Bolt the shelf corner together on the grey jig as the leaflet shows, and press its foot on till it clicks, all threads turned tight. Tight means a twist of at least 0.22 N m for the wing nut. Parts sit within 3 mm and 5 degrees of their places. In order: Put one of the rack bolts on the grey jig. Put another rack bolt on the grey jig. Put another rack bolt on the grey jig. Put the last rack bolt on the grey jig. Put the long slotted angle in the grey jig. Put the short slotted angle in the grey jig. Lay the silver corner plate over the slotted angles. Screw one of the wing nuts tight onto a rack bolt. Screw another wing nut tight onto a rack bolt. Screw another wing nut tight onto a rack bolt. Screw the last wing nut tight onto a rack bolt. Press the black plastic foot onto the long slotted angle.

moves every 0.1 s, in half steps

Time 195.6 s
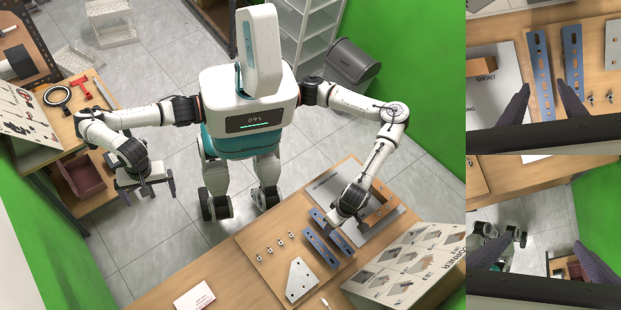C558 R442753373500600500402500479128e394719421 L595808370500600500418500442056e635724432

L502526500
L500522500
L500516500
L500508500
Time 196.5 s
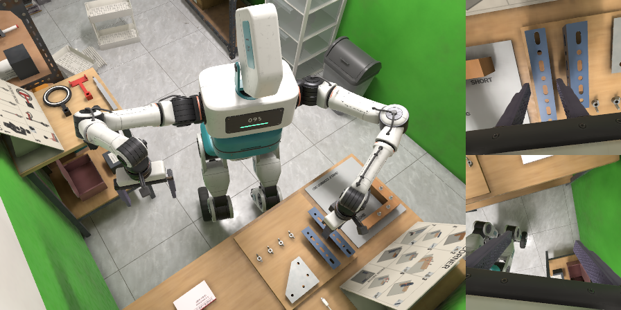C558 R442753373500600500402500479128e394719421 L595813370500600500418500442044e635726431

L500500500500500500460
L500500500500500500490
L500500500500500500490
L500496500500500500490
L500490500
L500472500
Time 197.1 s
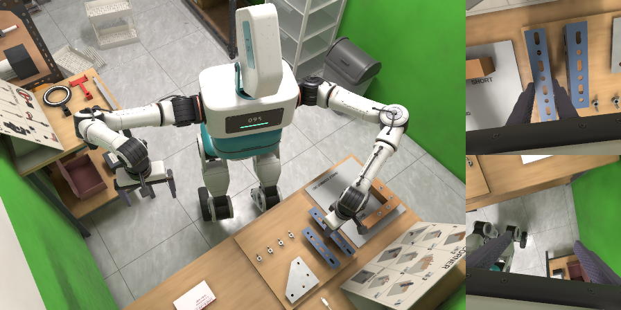C558 R442753373500600500402500479128e394719421 L595812370500600500418500442036e635726431

L500450500e496474506
L504434504
L516428514
L532440528
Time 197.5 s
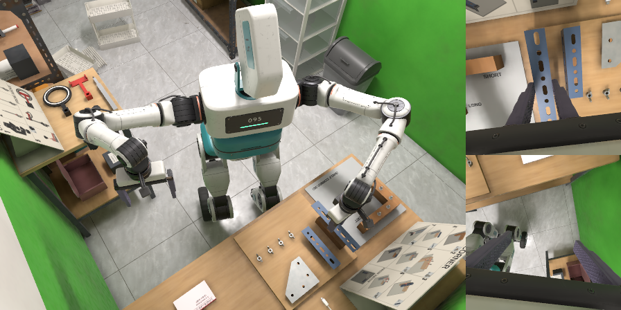C558 R441753373500600500402500479128e394719421 L597799371500600500418500442036e636720435

L550460546
L566480558
L576494566e546510580
L580500570e544516588
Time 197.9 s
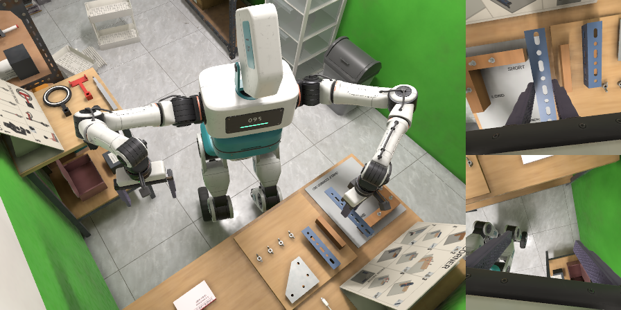C558 R442753373500600500402500479128e394719421 L610794383500600500418499442036e645721450

L578498570e538526586
L580498570e532534584
L582500570e526538586
L580500572
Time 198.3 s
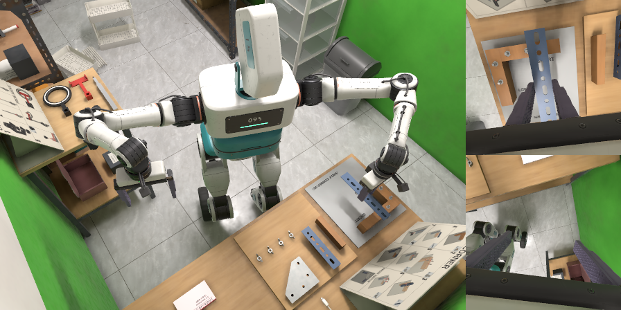C558 R442753373500600500402500479128e394719421 L628794399499600499418499442036e653728470

L580498570
L576502566
L566510558
L550520544
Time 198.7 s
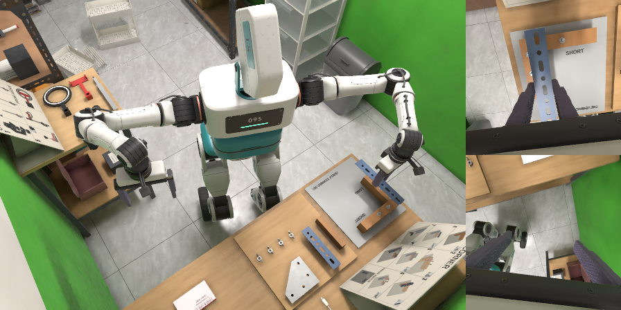C558 R442753373500600500402500479128e394719421 L644795413499600499418499442036e654740487

L534532526
L518540514
L506542504
L500536502
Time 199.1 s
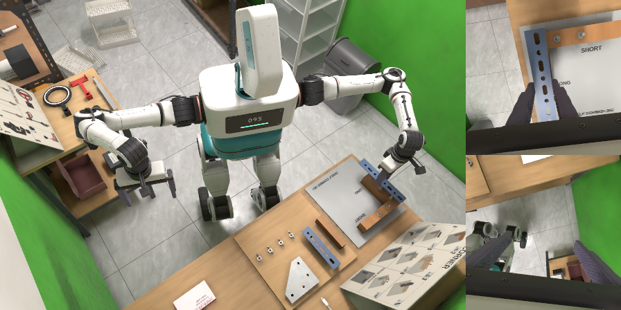C558 R442753373500600500402500479128e394719421 L648803417500600500418500442036e654744491

L500522500
L500510500
L500504500
hold
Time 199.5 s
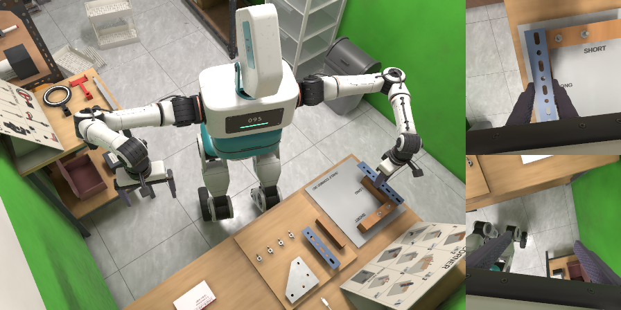C558 R442753373500600500402500479128e394719421 L649807417500600500418500442036e654744492

hold
hold
L498500498
L496502496
L496504496
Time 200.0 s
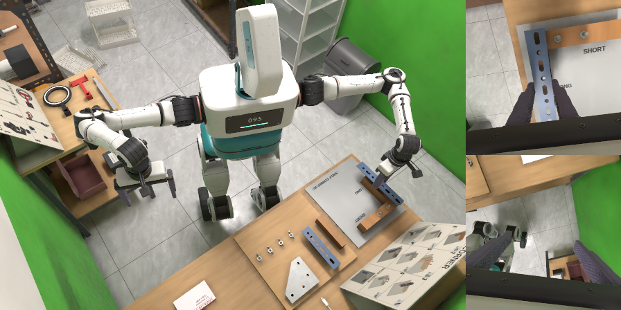C558 R442753373500600500402500479128e394719421 L648807416500600500418500442036e654744491

L498506498
L500510500
L500512500
L500510500
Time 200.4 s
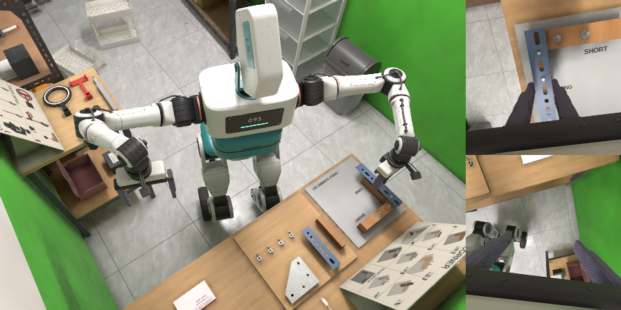C558 R442753373500600500402500479128e394719421 L648810416500600500418500442036e654744491

L500508500
hold
hold
L500502500500500500515
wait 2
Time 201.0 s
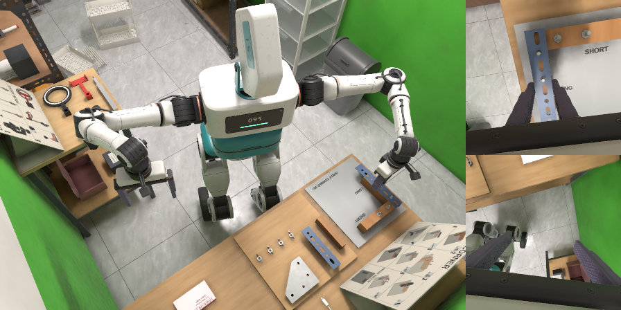C558 R442753373500600500402500479128e394719421 L648810416500600500418500442036e654744491

hold
hold
hold
L500498500
L500492500
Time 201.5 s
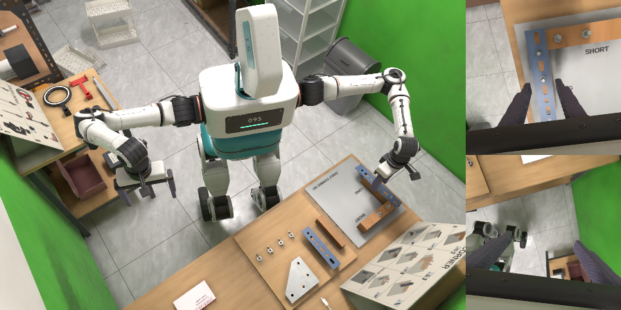C558 R442753373500600500402500479128e394719421 L648810416500600500418500442051e654744491

L500482500
L496470496
L490462490500500500506
L476464478
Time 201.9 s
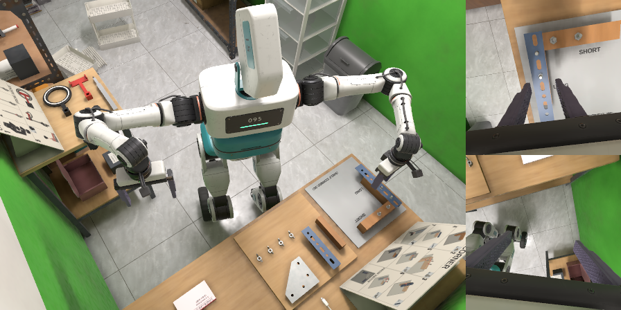C558 R442753373500600500402500479128e394719421 L646803415500600500418500442051e654743490

L462470464
L446482448
L434494436
L426500430
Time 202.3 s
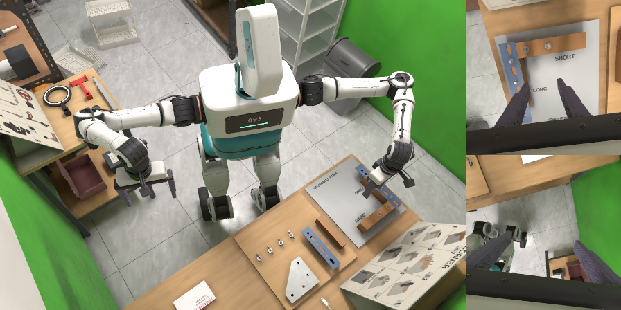C558 R442753373500600500402500479128e394719421 L634800403500600500418500442057e654735477

L426500430e484456414
L428500430e476456412
L428500428
L426500430
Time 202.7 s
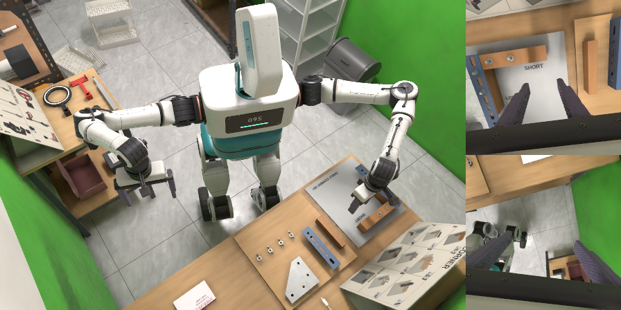C558 R442753373500600500402500479128e394719421 L618801387500600501418501442057e649726457

L426500430
L426500430
L426500430
L428500430e444488424
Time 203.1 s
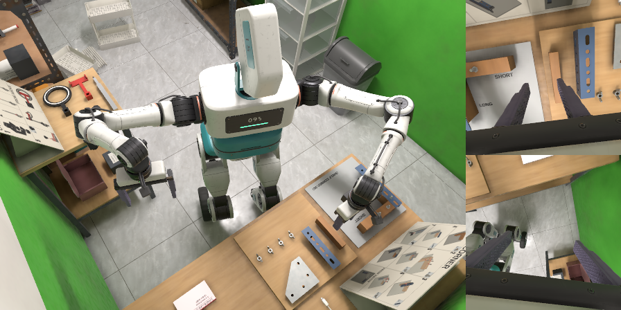C558 R442753373500600500402500479128e394719421 L601801372500600501418500442057e639724438

L428500430e438490428
L432502434
L438508440
L452516454
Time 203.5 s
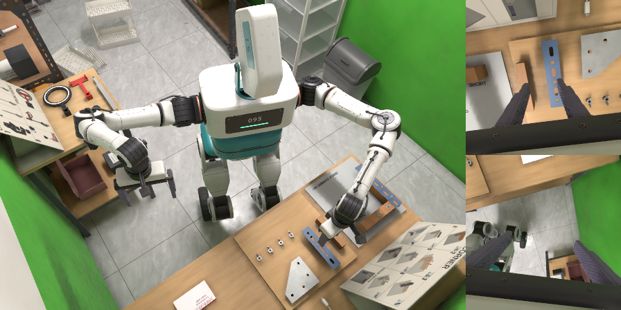C558 R442753373500600500402500479128e394719421 L587802358500600501418501442057e626723423

L466522468
L482520482
L494516494
L500510500
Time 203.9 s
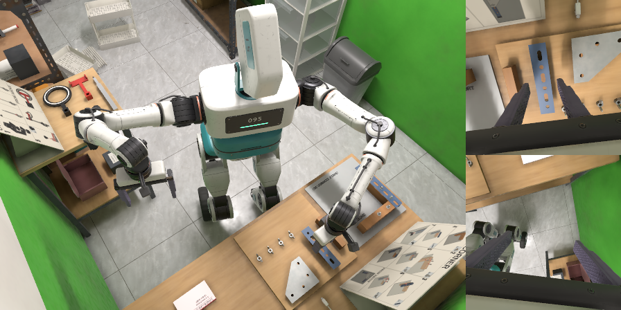C558 R442753373500600500402500478128e394719421 L583806354500600500418500442057e621726418

L502504500
hold
hold
L500506500
L500514500
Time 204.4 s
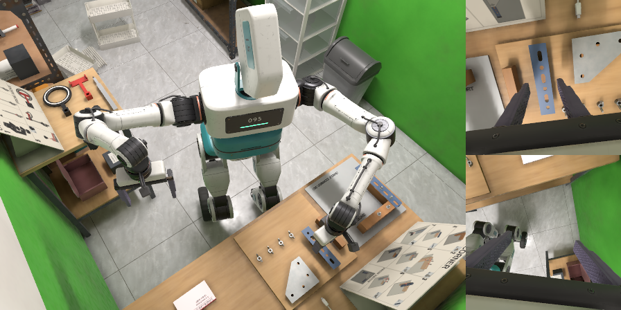C558 R442753373500600500402500479128e394719421 L584806354500600500418500442057e621726418

L500522500
L500526500
L500524502e500506498
L500516502500500500460e498500498
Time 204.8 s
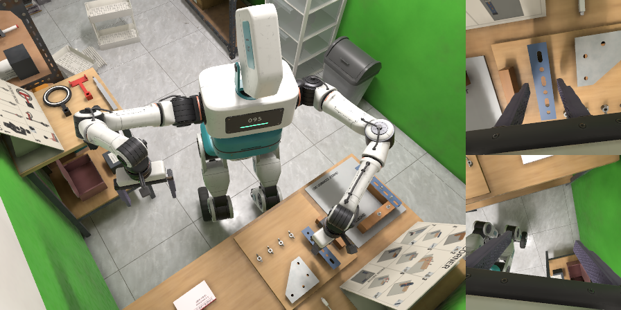C558 R442753373500600500402500479128e394719421 L584812355500600500418500442057e621729418

L500506500500500500460
L500502500500500500460
hold
hold
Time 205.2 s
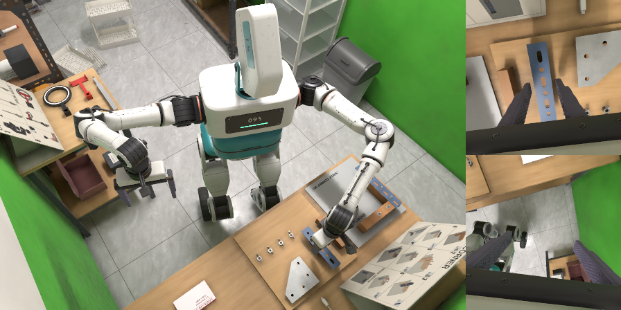C558 R442753373500600500402500479128e394719421 L584813355500600500418500442040e621728418

L500500500500500500460
L500498500
L500494500
L500484500
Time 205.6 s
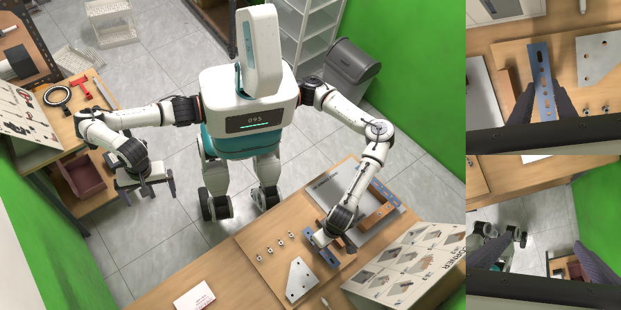C558 R442753373500600500402500479128e394719421 L584812355500600500418500442036e621728418

L500464500
L502444500
L510432504500506500500
L520432510500516500500
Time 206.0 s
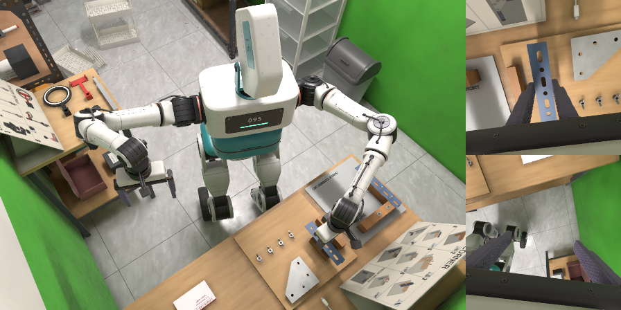C558 R441753373500600500402500479128e394719421 L585800355500600500416500445036e622724420

L540448520500532500500e526476528
L560468530500548500500e540486538
L576486538502560500500e552502548
L584494542502568500500e556512554
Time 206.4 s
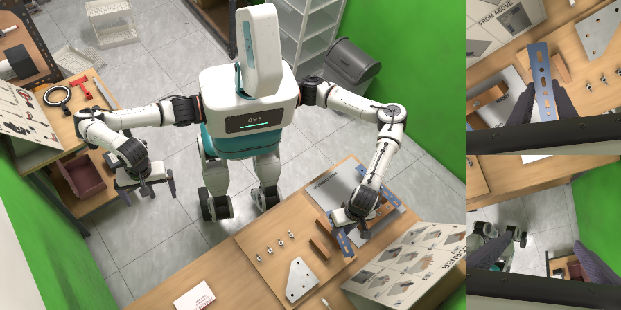C558 R442753373500600500402500479128e394719421 L599793362500600500402500482036e631722428

L586498544500570498500e554512558
L588500544500570498500e550514560
L588500544502570500500e544516558
L588500544502572500500e538516556
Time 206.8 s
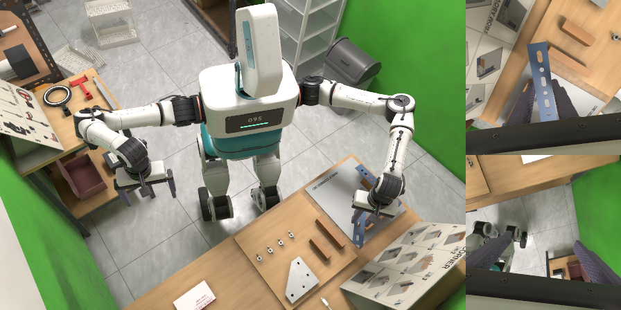C558 R442753373500600500402500479128e394719421 L618793372499600500406499535036e642725442

L586500542500572498500e534516558
L584500542500568498500e530516556
L574506536500560498500e524516548
L560516530500548500500e518518538
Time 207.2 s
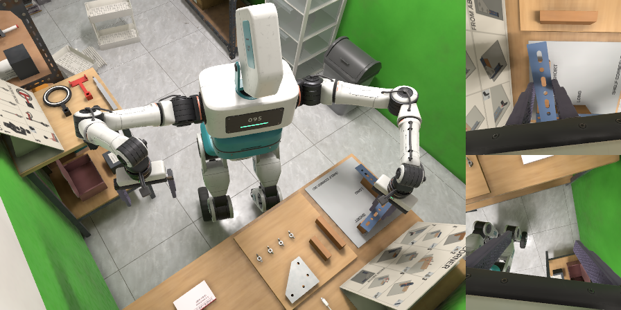C558 R442753373500600500402500478128e394719421 L636795381500600500433500574036e649729454

L540530520500532498500e510514520
L520540510500518498500
L508540504
L502538502
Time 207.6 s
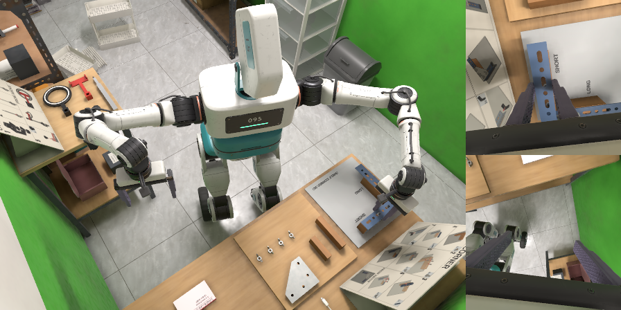C558 R442753373500600500402500479128e394719421 L640803383500600500442500582036e650732457

L500528500
L498516498
L500506498
L500500500
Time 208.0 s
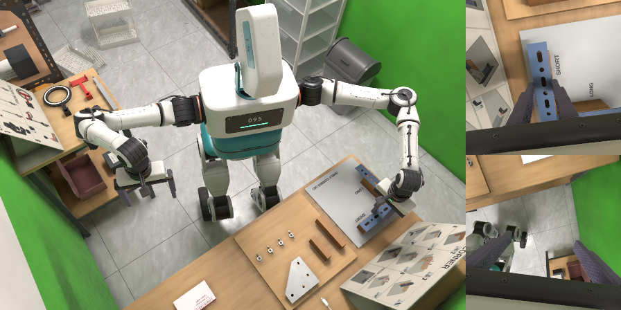C558 R442753373500600500402500479128e394719421 L640806383500600500442500582036e651734457

hold
hold
L500500502
L498504504
L498506504
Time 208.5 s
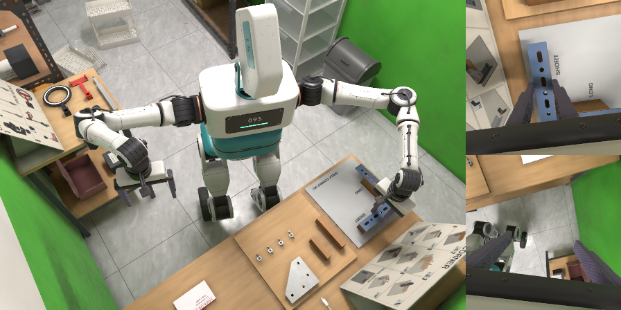C558 R442753373500600500402500479128e394719421 L640807383500600500442500582036e651734457

L500508502
L500510500
L500512500
L500510500
